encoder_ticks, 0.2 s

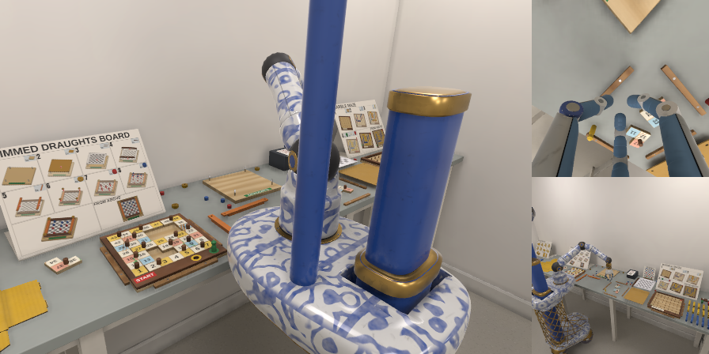R joints 22 56 -44 85 42 57 0, 403 -407 74, -1 0 -100, 21 -98 0, 24, tips 0 -20 147, 17 10 146, -17 10 146. Torso joints 553. Base. Camera -388 562 542, 68 -64 -36, -67 -74 3
2303,2680,1553,3020,2529,2695,2053,24,0,-20,147,17,10,146,-17,10,146,553,0,0,2048

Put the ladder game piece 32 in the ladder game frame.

2392,2751,1561,2858,2526,2756,2051,24,0,-20,147,17,10,146,-18,10,146,552,0,0,2048
